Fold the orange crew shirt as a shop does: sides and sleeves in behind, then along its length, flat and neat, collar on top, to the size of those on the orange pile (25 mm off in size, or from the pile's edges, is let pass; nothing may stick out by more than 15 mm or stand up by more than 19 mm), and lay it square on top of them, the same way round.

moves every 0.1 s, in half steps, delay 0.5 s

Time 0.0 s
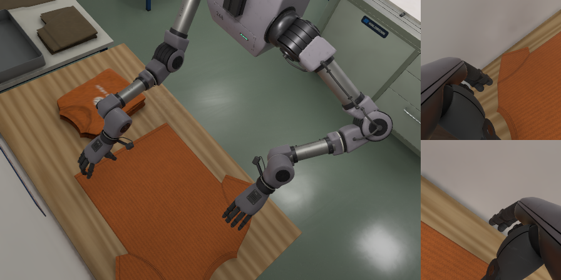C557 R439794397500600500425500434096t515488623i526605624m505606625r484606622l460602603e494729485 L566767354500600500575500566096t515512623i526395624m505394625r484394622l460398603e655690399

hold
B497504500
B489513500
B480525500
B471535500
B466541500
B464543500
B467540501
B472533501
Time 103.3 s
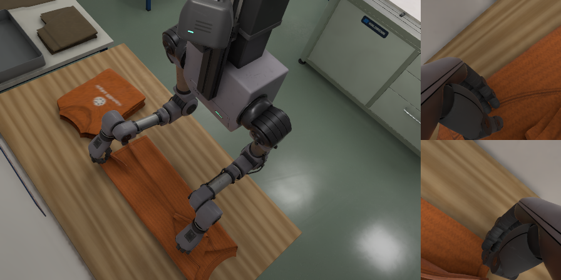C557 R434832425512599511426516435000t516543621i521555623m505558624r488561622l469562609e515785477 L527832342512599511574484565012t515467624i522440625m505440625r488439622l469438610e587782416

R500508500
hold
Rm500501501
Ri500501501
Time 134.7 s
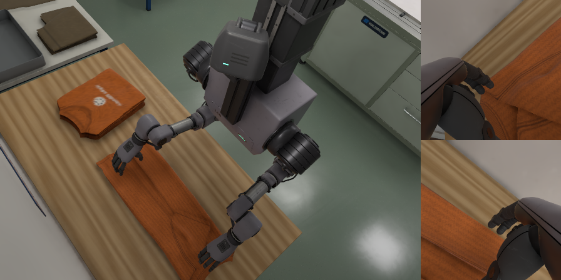C557 R463822415500600500425500434090t515494624i525599625m505599626r485599622l462595607e550779472 L551822329500600500586500552090t515506624i525401626m505400625r484400621l462405607e620776405

R504518516 L480518512500516502500
R502518514500500502500 L480518510500514502500
R502518512 L480518510500512502500
R504516512 L482518510500512500500
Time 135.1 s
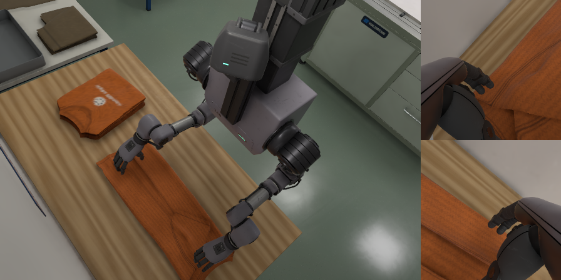C557 R464826418499600500425499434090t515494624i525599625m505599626r485599622l462595607e551778475 L549825328500600499592500538090t515506624i525401626m505400625r484400621l462405607e622777399

R502512512 L482518512500514500500
R502512510 L482518512500514502500
R502512506 L486514508500510502500
R502512502 L494514504
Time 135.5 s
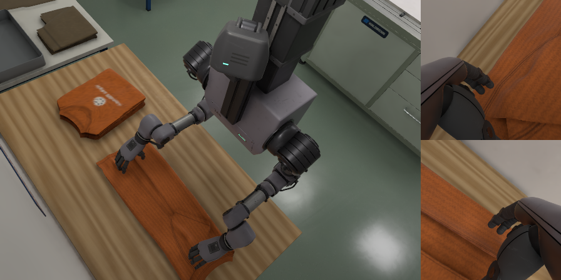C557 R465831421499600499425498434090t515494624i525599625m505599626r485599622l462595607e551777481 L544829331499600499597501526090t515506624i525401626m505400625r484400621l462405607e618779398

R500512500 L498514500
R500514500 L500514500
R500516500 L500516500
R500516500 L500516500
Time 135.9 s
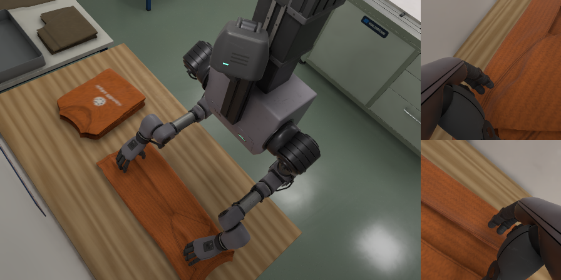C557 R465833423499600499425498434090t515494624i525599625m505599626r485599622l462595607e551776483 L541833333498600499598502517090t515506624i525401626m505400625r484400621l462405607e615779398

R500516500 L500516500
R500514500 L502514500
R500508500 L500510500
R500506500
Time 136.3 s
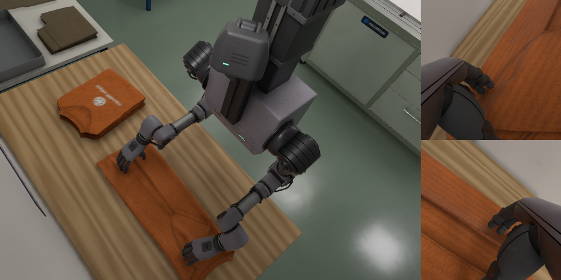C557 R465837423499600499425498434090t515494624i525599625m505599626r485599622l462595607e551776483 L540837334498600500599502516090t515506624i525401626m505400625r484400621l462405607e614780398

hold
L502504500
Rm500501500
B499498504
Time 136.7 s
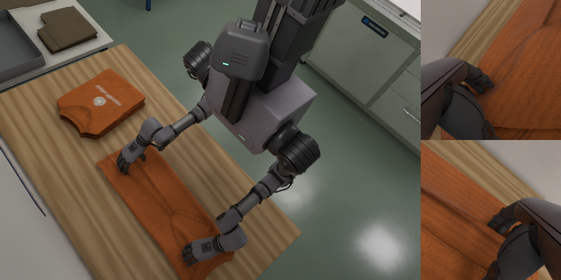C557 R465839423499600499425498434090t515494624i525599625m505599625r485599622l462595607e550776483 L540839333498600499599502516090t515506624i525401625m505400625r484400621l462405607e614780398

Rt500502501 Lt499500500 B498492515
R502504502 Lm500501500 B496484530
B494476545
Rt501505501 B493469556
B492465564
Rt500505501 Lt501500500 B492463569
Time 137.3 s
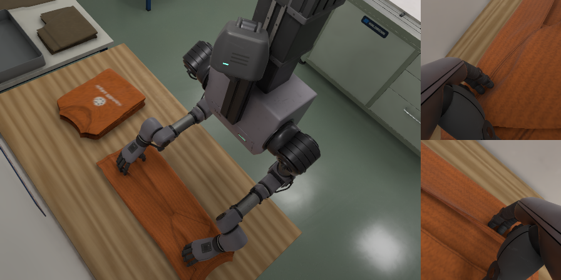C557 R465839423498600499426498433092t515492624i525599625m505599625r485599622l462595607e548776484 L541839333498600499598502517090t515505624i525401625m505400625r484400621l462405607e614780400

Rt500505501i500499500 B492463569
Lt502501500i500501500 B493466563
Rm500502500 Lt502501500m500502500 B493471556
B494476546
